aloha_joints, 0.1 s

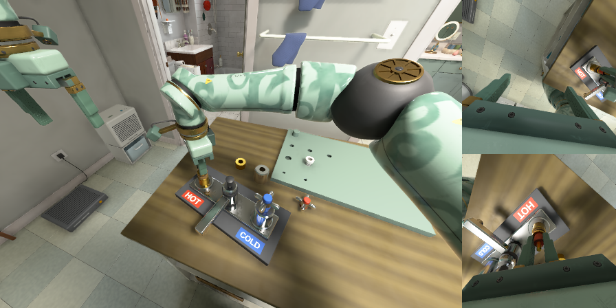R joints 116 -10 -102 71 -101 98 -72, 466 116 112, 0 -1 -100, 86 51 0, 18. L joints 150 64 -115 103 164 -134 87, 436 369 272, 0 0 -100, 0 -100 0, 110. Torso joints 262. Base. Camera 181 7 441, 73 6 -69, 8 -100 0
[2.621, 1.125, -2.002, 1.790, 2.858, -2.336, 1.510, 1.00, 2.033, -0.180, -1.784, 1.242, -1.755, 1.711, -1.265, 0.16, 0.262, 0.000, 0.000, 0.000]

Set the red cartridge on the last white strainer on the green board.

[2.621, 1.125, -2.002, 1.790, 2.858, -2.336, 1.510, 1.00, 2.070, -0.179, -1.770, 1.234, -1.737, 1.743, -1.288, 0.00, 0.262, 0.000, 0.000, 0.000]
